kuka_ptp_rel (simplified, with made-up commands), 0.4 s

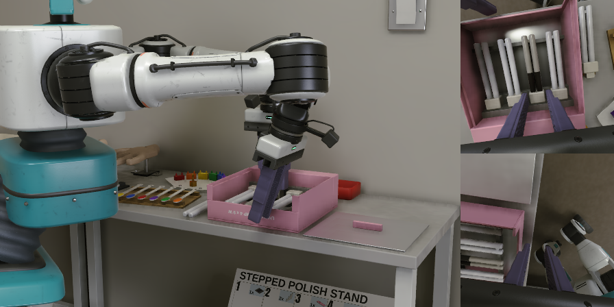R joints 97 43 -105 104 -70 71 -68, 409 -128 43, -18 26 -95, -84 -55 1, 30. L joints 92 10 -95 67 -87 86 90, 538 33 56, 0 0 -100, -55 84 0, 37. Torso joints 259. Base. Camera -234 -1244 416, 45 87 -19, 89 -46 -1

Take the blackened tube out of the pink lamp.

R: PTP_REL {A1 -2.05, A2 -1.90, A3 -0.09, A4 -1.94, A5 -0.31, A6 -1.65, A7 -0.60}
L: PTP_REL {A1 -1.61, A2 -0.18, A3 -0.79, A4 -0.35, A5 -1.02, A6 -1.57, A7 -0.10}
